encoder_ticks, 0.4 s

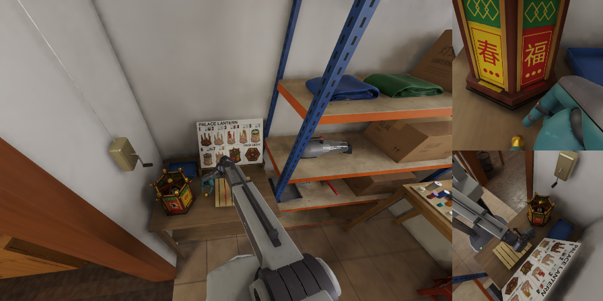R joints -12 72 127 45 -82 -57, 537 253 45, -52 13 -84, 33 94 -6, 12, tips 15 25 122, 15 69 123, 7 34 81, -8 30 72, -18 31 64. Torso joints 697. Base. Camera 35 166 880, 71 -5 -70, -7 -100 0
1916,2872,127,2558,1117,1395,12,15,25,122,15,69,123,7,34,81,-8,30,72,-18,31,64,697,0,0,2048

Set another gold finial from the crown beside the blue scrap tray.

1930,2886,149,2555,1097,1396,12,15,26,122,15,69,123,6,36,86,-9,31,77,-18,32,70,697,0,0,2048
